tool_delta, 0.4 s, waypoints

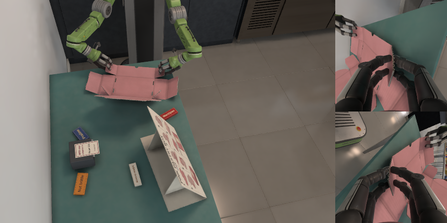R -297 1384 1366, 73 68 -9, 60 -69 -39, 0, tips 18 -7 147, 18 5 144, -18 10 147, -18 -3 145. L 20 1385 1343, -73 68 3, 65 69 30, 0, tips 18 8 146, 18 -5 145, -18 -10 147, -18 3 145. Base. Camera 1428, 3 80 60, 100 -4 0

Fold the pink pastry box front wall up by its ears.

R485506495498520562500t501524487i500478487m500466477r500521487 L485494495501520438500t500479489i500523486m500533480r500479487 B500500500
